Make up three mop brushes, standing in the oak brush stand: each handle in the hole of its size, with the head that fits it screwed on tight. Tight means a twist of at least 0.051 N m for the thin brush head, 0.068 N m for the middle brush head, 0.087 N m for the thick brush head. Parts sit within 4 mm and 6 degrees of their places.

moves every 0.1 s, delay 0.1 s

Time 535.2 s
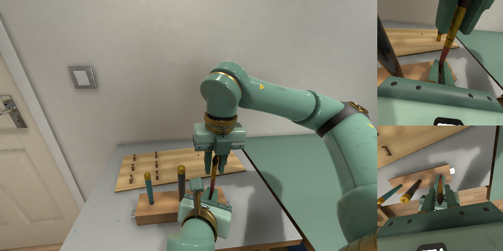C527 R516574324500600500598500521024e586539328 L519593326532535588594500465009e437590247 E462527

R500500500501441499500
R500499499501440500500
R500499499501440500500e502494498
R500499500501441499500
R500499500501441499500
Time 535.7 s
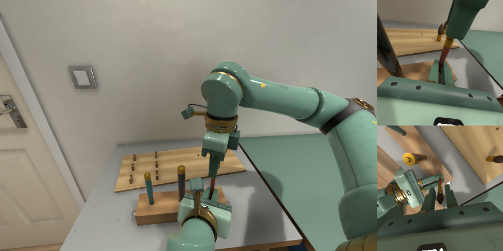C527 R517574323500600500523500597024e587537327 L519593326532535588594501466009e436590247 E462527

R500500499500441499500
R500500499501441499500
R500500500501441499500
R500499500501441499500
R500499500501441499500e501494497
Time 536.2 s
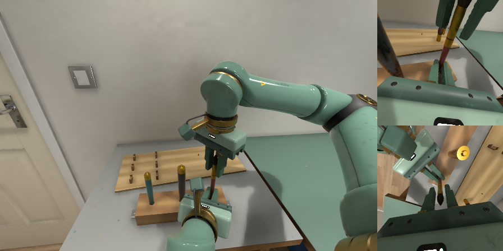C527 R517574323500600500423500563024e587535327 L519593325532535588594501466009e437590247 E462527

R500499499501441499500
R501499499500440499500
R501500500500444499500
R500500500500466500500
R500500499500488500500
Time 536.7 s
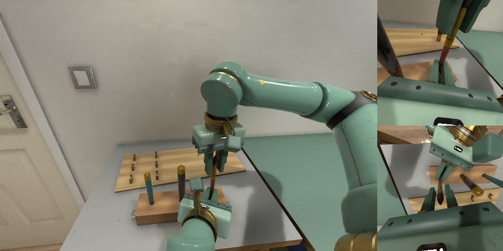C527 R517574324500600500409500459024e588533326 L519593326532535588594501466009e436590247 E462527

hold
hold
R500499500500501500485
hold
hold
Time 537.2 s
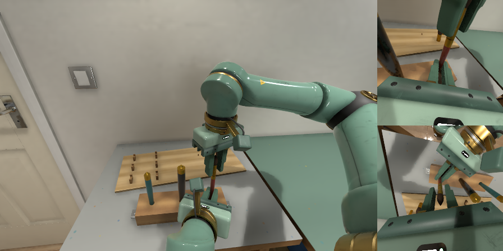C527 R517575324500600500413500450022e588533326 L519593326532535588594501466009e436590247 E462527

hold
R500499499500504500500
R500499499500525500497
R500500499500547501497
R500500499499557501497 L500500500
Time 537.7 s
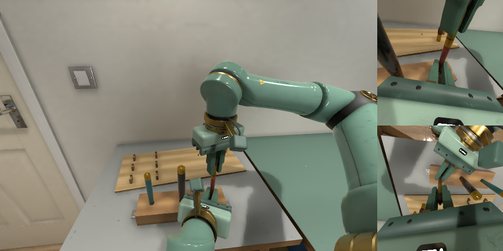C527 R517574324500600500406500465012e587533326 L519593326532535588594501465009e436590247 E462527

R500499499499559501497e500502500
R500500499499559501505
R500500499499559502500
R500500500499560502500
R500500500499560501500
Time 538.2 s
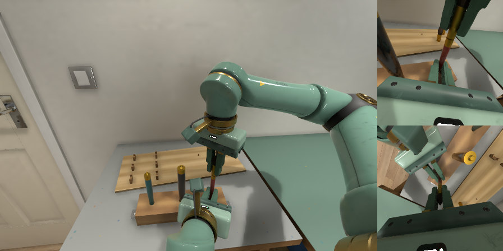C527 R517574324500600500426500567012e587535327 L519593326532534588594501465009e436590247 E462527

R500500500500560501500
R500500499500559501500e501501500
R500500499500559502500
R500500500500559502500
R500500500499559501500
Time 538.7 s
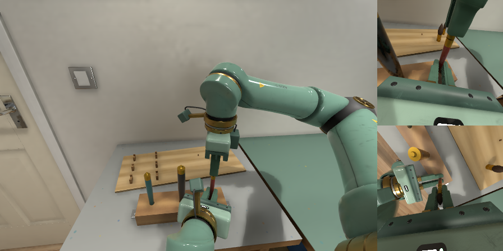C527 R516575324500600500529500596012e587537327 L519594326532534588594501465009e436590247 E462527

R500500500499560501500 L500500500500500499500
R500500500500559501500
R500500500500559501500
R500500500499560501500
R500500500499560501500
